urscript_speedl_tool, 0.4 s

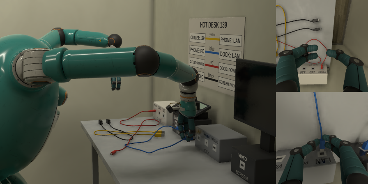R 185 416 1471, 1 99 13, -30 -12 95, 7, tips 0 -14 145, 12 9 146, -12 13 146. L -113 312 1923, 0 100 0, -22 0 98, 19, tips 0 19 130, 12 -17 131, -12 -18 131. Base. Camera 471, 0 17 99, 100 0 0

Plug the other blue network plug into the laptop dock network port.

speedl(in_tool([-0.011, -0.004, -0.001, -0.02, 0.05, 0.01]), a=5) # right
rq_move(255) # right
set_thumb([0.000, 0.009, -0.007]) # right
set_index([0.000, -0.007, -0.004]) # right
set_middle([0.000, -0.006, -0.005]) # right
speedl(in_tool([0.000, 0.000, 0.000, 0.00, 0.00, 0.00]), a=5) # left
rq_move(216) # left
set_thumb([0.000, 0.000, 0.000]) # left
set_index([0.000, 0.000, 0.000]) # left
set_middle([0.000, 0.000, 0.000]) # left
set_base([0.000, 0.000, 0.000])
